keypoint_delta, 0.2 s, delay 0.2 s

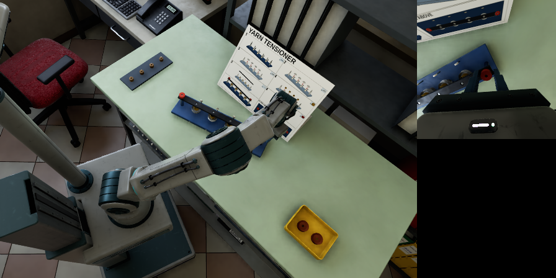R 295 949 506, -1 100 0, 64 0 -77, 33. Base. Camera 1040, 7 89 45, 100 -7 0

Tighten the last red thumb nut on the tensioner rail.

R500500500512500485487500516 B500500500
